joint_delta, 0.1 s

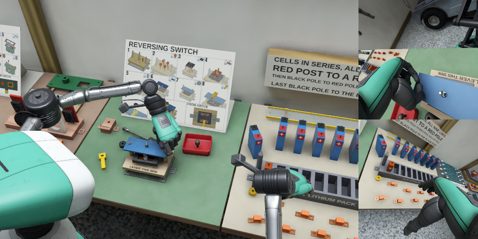R joints 73 65 -39 109 -114 89 -147, 534 -308 1070, 0 0 -100, 100 0 0, 96, tips 15 -12 123, 21 106 124, 4 106 125, -13 107 122, -28 104 102. L joints 100 40 -92 76 126 -78 -75, 531 119 947, 1 1 -100, 31 95 1, 0, tips 20 -35 107, 19 -56 108, 7 -45 62, -10 -43 56, -22 -42 51. Torso joints 225. Base. Camera -41 -550 1926, 50 52 -69, 68 -73 -5

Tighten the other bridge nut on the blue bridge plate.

R501500500499501500499500 L503383494343519311247500t498495497i501506497m500500500r500500500l500500500 T499 B500500500
